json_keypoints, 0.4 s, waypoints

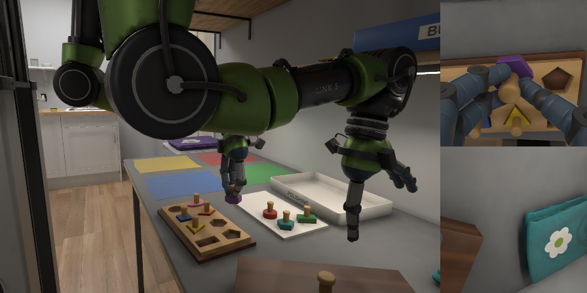R 482 -221 947, 48 0 -88, 88 0 48, 126, tips 0 -75 146, 12 74 147, -12 74 147. L 339 62 904, 2 4 -100, -10 -99 -5, 3, tips 0 11 144, 12 -11 146, -12 -7 146. Base. Camera 26 -508 1147, 43 88 -20, 90 -43 1
{"right": {"points": [424.4, -221.1, 1052.3, 417.6, -221.2, 912.0, 545.9, -221.2, 981.9], "thumb": [0.0, -74.8, 145.6], "index": [11.5, 73.6, 146.7], "middle": [-11.5, 73.6, 146.7]}, "left": {"points": [336.1, 57.1, 1023.9, 337.9, 51.0, 903.6, 340.0, 73.8, 904.6], "thumb": [0.0, 11.0, 144.2], "index": [11.5, -10.7, 146.0], "middle": [-11.5, -7.4, 145.7]}, "base": [0.0, 0.0, 0.000]}

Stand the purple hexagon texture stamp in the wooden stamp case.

{"right": {"points": [424.4, -220.9, 1052.3, 417.7, -221.1, 912.0, 546.0, -221.1, 981.9]}, "left": {"points": [293.7, 56.4, 992.9, 295.4, 52.5, 872.5, 298.1, 72.3, 873.6], "thumb": [0.0, 3.0, 140.6], "index": [11.5, -2.6, 142.6], "middle": [-11.5, -2.4, 143.7]}}
